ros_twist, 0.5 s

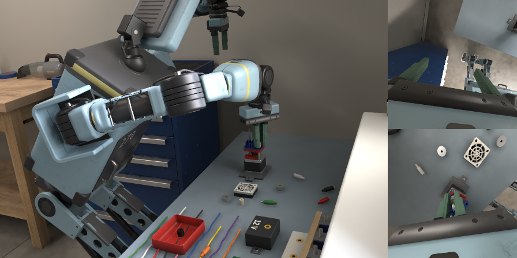R 531 24 115, -1 0 -100, -77 -64 1, 11. L 309 417 342, 0 0 -100, 0 -100 0, 110. Base. Camera 783 -1174 599, -34 88 -33, 94 33 -9

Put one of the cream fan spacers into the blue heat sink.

right_twist: {linear: {x: 0.000, y: 0.000, z: -0.006}, angular: {x: 0.00, y: 0.00, z: 0.00}}
right_gripper: {position: 0.024}
left_twist: {linear: {x: 0.000, y: 0.000, z: 0.000}, angular: {x: 0.00, y: 0.00, z: 0.00}}
left_gripper: {position: 0.110}
cmd_vel: {linear: {x: 0.000, y: 0.000}, angular: {z: 0.000}}
